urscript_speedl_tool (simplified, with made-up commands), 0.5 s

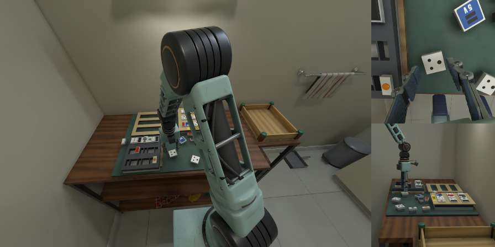R -81 628 415, 0 100 0, 93 -1 36, 57. Base. Camera 709, 0 70 71, 100 0 0

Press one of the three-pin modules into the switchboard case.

speedl(in_tool([0.000, 0.004, 0.024, 0.00, 0.00, 0.02]), a=5)
rq_move(150)
set_base([0.000, 0.000, 0.000])
